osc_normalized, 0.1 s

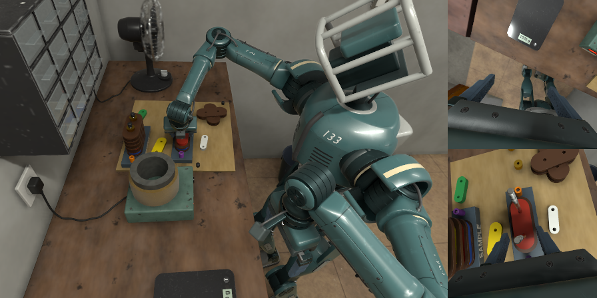R 431 -325 992, -10 -46 -88, -98 21 0, 56. L 329 248 1178, 0 -1 -100, 0 -100 1, 110. Base. Camera 562 462 1747, -25 -64 -72, -95 30 6

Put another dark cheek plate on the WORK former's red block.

[-0.002, -0.002, 0.081, 0.001, -0.001, 0.121, -0.31, 0.000, 0.000, 0.000, 0.000, 0.000, 0.000, -1.00, 0.000, 0.000, 0.000]
